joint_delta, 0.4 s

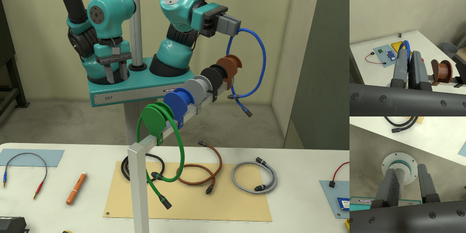R joints -23 16 122 -30 42 32, 516 -152 267, 19 6 -98, 21 -98 -2, 32. L joints -24 25 115 -116 76 129, 661 146 444, 80 59 -12, 60 -80 0, 7. Camera 1469 -240 758, -80 23 -56, 27 96 1

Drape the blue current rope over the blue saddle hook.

R475383505593621200500 L463582391536511464493
